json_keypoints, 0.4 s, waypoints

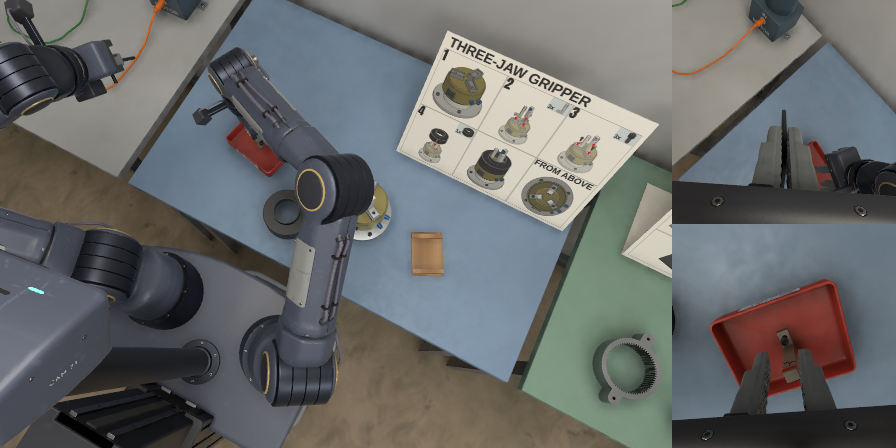R 456 135 968, 0 0 -100, 47 88 0, 24. L 361 303 1235, 61 21 -77, 60 -76 27, 4. Base. Camera 120 -241 1915, 23 12 -96, 46 -89 0
{"right": {"points": [455.7, 135.1, 1088.0, 445.6, 115.6, 968.1, 466.1, 154.3, 968.0]}, "left": {"points": [288.1, 277.5, 1326.5, 368.4, 293.3, 1237.9, 353.9, 311.7, 1231.4]}, "base": [0.0, 0.0, 0.000]}

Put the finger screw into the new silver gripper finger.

{"right": {"points": [457.3, 134.4, 1028.9, 447.3, 115.0, 908.9, 467.7, 153.6, 908.9]}, "left": {"points": [288.3, 277.4, 1326.5, 367.3, 294.9, 1237.3, 355.3, 310.1, 1231.9]}, "base": [0.1, 0.0, 0.000]}
